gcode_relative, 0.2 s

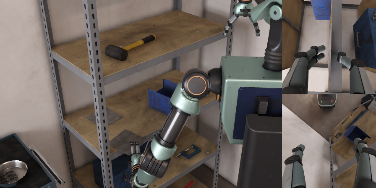R 622 19 514, 0 0 -100, 0 100 0, 126, tips 0 -75 146, 12 74 147, -12 74 147. L 372 510 4, 97 23 0, 0 0 -100, 20, tips 0 19 145, 12 -17 146, -12 -19 146. Camera -1004 289 1153, 85 11 -52, 11 -99 -3

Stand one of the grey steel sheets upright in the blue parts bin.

T2 G91 G1 X5.7 Y1.3 Z0.1 A0.0 B0.0 C0.0 S12.6
T2 M100 (thumb) 0.0 -2.2 0.0
T2 M100 (index) 0.0 2.8 0.0
T2 M100 (middle) 0.0 2.2 0.0
